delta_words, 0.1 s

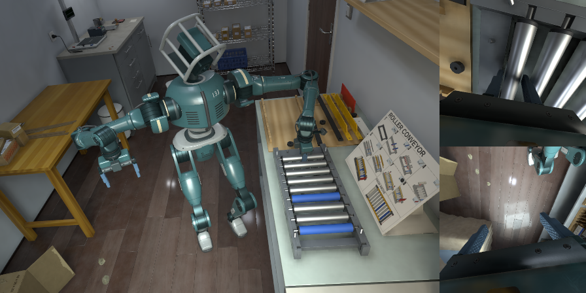R -479 770 855, 0 100 0, 93 0 37, 110. L 281 916 1058, 2 99 15, -1 15 -99, 39. Base. Camera 972, -7 61 79, 99 12 0

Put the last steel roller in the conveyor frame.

R right 0 L right 4 up 32 away 4 cw 1 B500500500
